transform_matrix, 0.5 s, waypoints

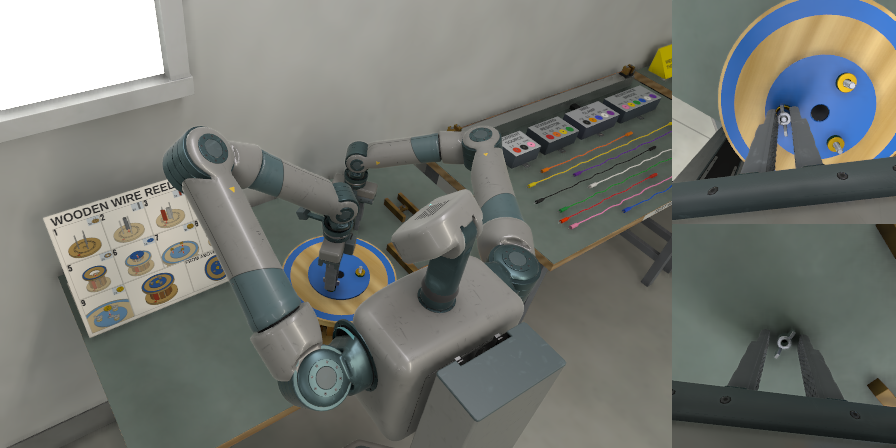R 654 -264 864, 0 1 -100, -77 -64 0, 39. L 373 -4 1026, 0 0 -100, 68 -73 0, 17. Base. Camera -363 559 2115, 57 -43 -69, -54 -84 8
right matrix: 0.639 -0.770 -0.001 0.654 -0.770 -0.639 0.006 -0.264 -0.005 -0.003 -1.000 0.864; gripper: 0.039
left matrix: 0.733 0.680 -0.003 0.373 0.680 -0.733 -0.002 -0.004 -0.003 -0.001 -1.000 1.026; gripper: 0.017
base: 0.000 0.000 0.000

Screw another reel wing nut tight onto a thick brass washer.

right matrix: 0.639 -0.770 -0.001 0.654 -0.770 -0.639 -0.002 -0.265 0.001 0.002 -1.000 0.865; gripper: 0.008
left matrix: 0.733 0.681 -0.002 0.374 0.681 -0.733 -0.001 -0.004 -0.003 -0.001 -1.000 1.026; gripper: 0.008
